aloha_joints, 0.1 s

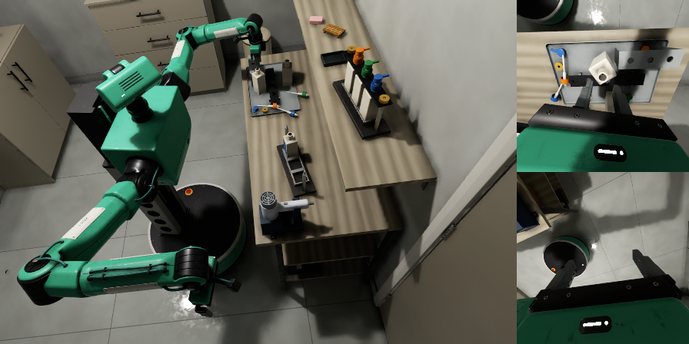R joints 18 116 -7 105 117 -95 10, 403 -564 331, 0 0 -100, 0 -100 0, 110. L joints 123 100 -107 111 -89 106 12, 385 593 192, 1 -1 -100, 1 100 -1, 38. Torso joints 528. Base. Camera 650 -773 1250, -15 55 -82, 99 11 -10
[2.142, 1.743, -1.862, 1.936, -1.557, 1.851, 0.204, 0.34, 0.309, 2.031, -0.129, 1.824, 2.049, -1.651, 0.171, 1.00, 0.528, 0.000, 0.000, 0.000]

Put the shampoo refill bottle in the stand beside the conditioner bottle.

[2.137, 1.745, -1.857, 1.929, -1.567, 1.858, 0.198, 0.34, 0.310, 2.031, -0.128, 1.824, 2.049, -1.651, 0.171, 1.00, 0.528, 0.000, 0.000, 0.000]
